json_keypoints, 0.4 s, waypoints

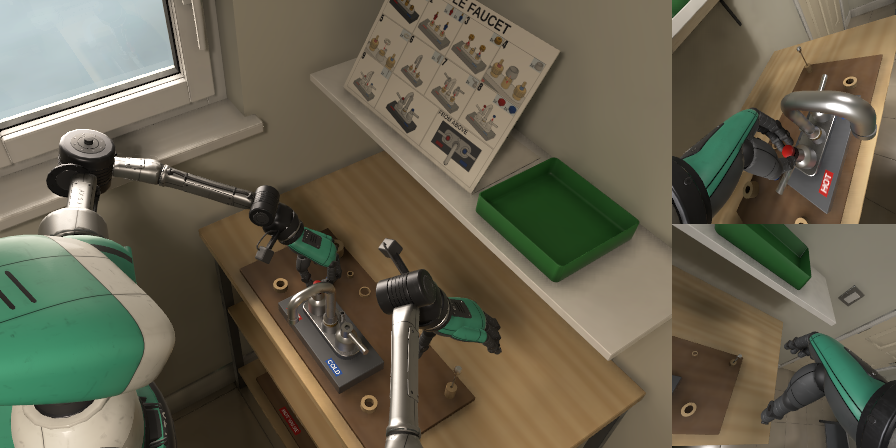R 570 27 327, 0 0 -100, 100 0 0, 96, tips 15 -12 123, 21 106 124, 4 106 125, -13 107 122, -28 104 102. L 444 347 144, 0 -2 -100, -90 43 -1, 14, tips 15 -30 125, 24 -59 126, 6 -58 126, -10 -42 57, -22 -41 52. Base. Camera 195 -479 1237, 22 65 -73, 95 -31 2
{"right": {"points": [570.0, 26.8, 447.3, 511.8, 27.0, 327.4, 627.8, 27.2, 327.2], "thumb": [14.9, -12.0, 123.1], "index": [21.1, 105.6, 124.2], "middle": [3.9, 106.3, 125.3], "ring": [-12.5, 106.7, 121.6], "little": [-28.2, 104.4, 102.2]}, "left": {"points": [443.9, 349.3, 264.0, 428.4, 354.1, 143.9, 458.7, 339.7, 144.1], "thumb": [14.7, -29.7, 125.1], "index": [24.0, -58.7, 125.8], "middle": [5.8, -57.8, 125.7], "ring": [-10.4, -41.8, 57.5], "little": [-21.6, -40.9, 52.3]}, "base": [0.0, 0.0, 0.000]}

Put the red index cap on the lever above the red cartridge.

{"right": {"points": [569.6, 27.5, 447.5, 511.6, 27.5, 327.5, 627.6, 27.5, 327.5]}, "left": {"points": [444.9, 349.7, 253.1, 435.6, 352.4, 133.0, 453.8, 343.6, 133.2], "thumb": [15.9, -40.3, 121.8], "index": [23.0, -54.2, 124.6], "middle": [6.4, -53.9, 123.5], "ring": [-10.7, -42.1, 57.1], "little": [-20.6, -39.9, 53.1]}, "base": [0.2, -0.1, -0.001]}
